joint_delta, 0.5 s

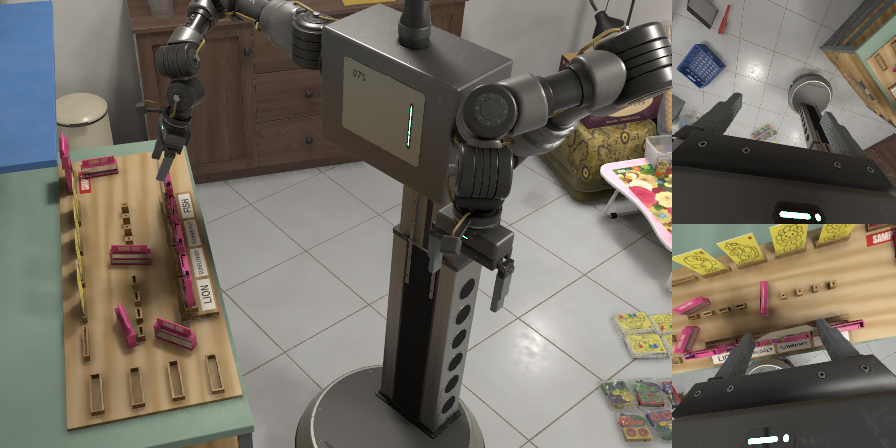R joints 94 98 -117 131 -58 -35 -37, 324 -550 254, 35 -20 -92, -48 -88 1, 86. L joints -14 138 21 114 -67 42 138, 409 433 572, 0 0 -100, 0 -100 0, 110. Torso joints 924. Base. Camera 1228 953 1439, -56 -55 -62, -71 70 2

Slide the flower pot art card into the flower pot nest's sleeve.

R482504485516522481505497 L499501500499500500500500 B500500500
